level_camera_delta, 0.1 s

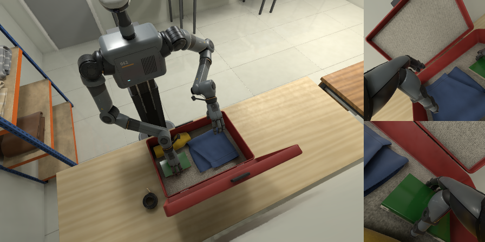R -83 1148 389, 0 100 0, 39 0 -92, 96, tips 16 -18 120, 30 112 120, 6 112 121, -18 112 119. L 143 909 539, 6 99 -16, -34 17 93, 96, tips 17 13 122, 29 -105 124, 6 -107 124, -18 -107 121. Base. Camera 1172, -3 85 53, 100 4 0

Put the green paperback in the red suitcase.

R500497499505500502500t500500499i500503499m500502498r500502498 L500500500t500500500i500498500m500500500r500501500 B500500500
